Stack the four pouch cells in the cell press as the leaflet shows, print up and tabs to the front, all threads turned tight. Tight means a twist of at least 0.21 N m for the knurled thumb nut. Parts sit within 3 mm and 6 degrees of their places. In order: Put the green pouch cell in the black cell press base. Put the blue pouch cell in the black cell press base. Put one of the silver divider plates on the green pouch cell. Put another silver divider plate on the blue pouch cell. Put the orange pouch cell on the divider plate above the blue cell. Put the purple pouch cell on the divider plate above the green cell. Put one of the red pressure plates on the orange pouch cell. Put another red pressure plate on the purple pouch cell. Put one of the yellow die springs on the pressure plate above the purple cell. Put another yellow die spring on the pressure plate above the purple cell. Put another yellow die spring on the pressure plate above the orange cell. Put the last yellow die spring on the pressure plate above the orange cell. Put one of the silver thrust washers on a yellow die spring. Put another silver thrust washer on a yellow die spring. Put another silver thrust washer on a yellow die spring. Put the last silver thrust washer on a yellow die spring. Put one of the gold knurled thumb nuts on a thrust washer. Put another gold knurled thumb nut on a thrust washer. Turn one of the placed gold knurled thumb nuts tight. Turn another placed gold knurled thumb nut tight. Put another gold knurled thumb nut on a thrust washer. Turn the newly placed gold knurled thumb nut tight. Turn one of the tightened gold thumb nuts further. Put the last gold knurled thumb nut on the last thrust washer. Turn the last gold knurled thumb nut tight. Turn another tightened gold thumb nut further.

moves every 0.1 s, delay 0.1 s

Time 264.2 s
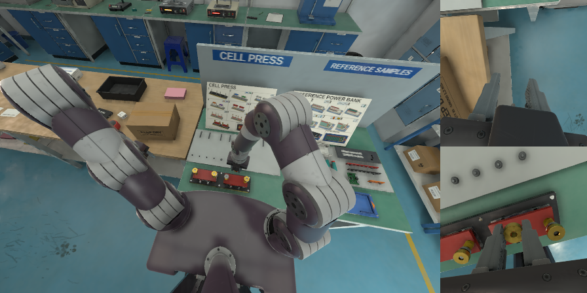C558 R519677320501600500598499479025e531555298 L413665328513598512461517409039e425544301

R476502477499466500500
R482502481499477501500
R491502489500488501500
R498501496
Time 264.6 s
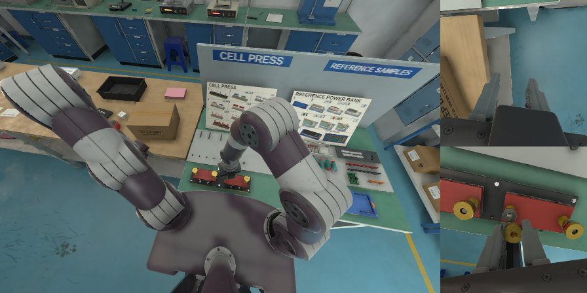C558 R510678312501600500597499524025e523554293 L414665328513598512461517409039e425544301

hold
hold
hold
R500500501
R499500503499500501500
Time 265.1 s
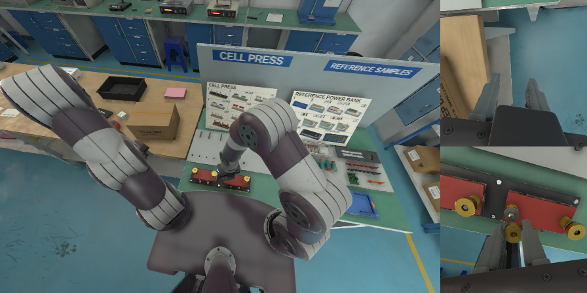C558 R509678311501600500597499525025e522555293 L413665328513598512461517409039e425544301

R499501504
R500501504
R500501504
R500502503
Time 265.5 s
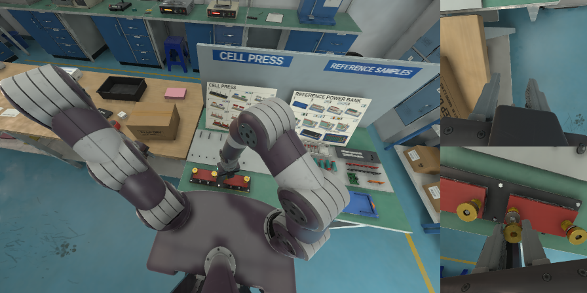C558 R509679313500600499597500525025e522556294 L413665328513598512461517409039e425544301

R500502502
R500502502
R500503501
R500504499
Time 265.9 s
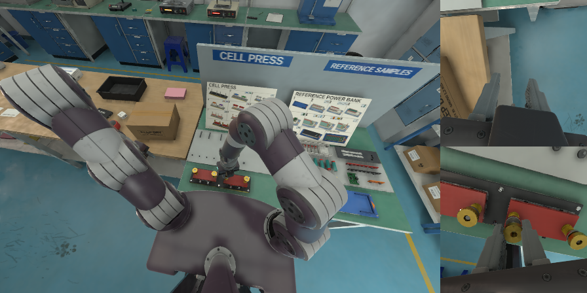C558 R509680315500600499597500525025e522557296 L413665328513598512461517409039e425544301

R501504499
R501504499
hold
hold
